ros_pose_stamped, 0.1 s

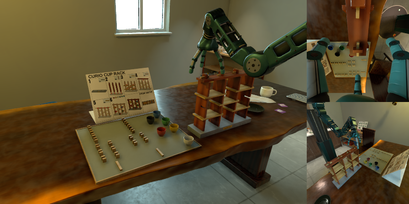R 598 -21 362, 0 0 -100, -79 61 1, 148, tips 0 -84 152, 73 42 152, -73 42 152. Base. Camera -46 772 605, 74 -55 -39, -59 -80 2
pose: {position: {x: 0.5981, y: -0.0211, z: 0.3616}, orientation: {x: 0.441, y: -0.897, z: -0.003, w: 0.001}}
gripper: {position: 0.1478}
thumb: {thumb_x: 0.0000, thumb_y: -0.0845, thumb_z: 0.1522}
index: {index_x: 0.0731, index_y: 0.0422, index_z: 0.1522}
middle: {middle_x: -0.0730, middle_y: 0.0421, middle_z: 0.1522}
base: {forward: 0.0000, left: 0.0000, turn_left: 0.000}

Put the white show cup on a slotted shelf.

thumb: {thumb_x: 0.0000, thumb_y: -0.0814, thumb_z: 0.1523}
index: {index_x: 0.0717, index_y: 0.0413, index_z: 0.1523}
middle: {middle_x: -0.0716, middle_y: 0.0413, middle_z: 0.1522}
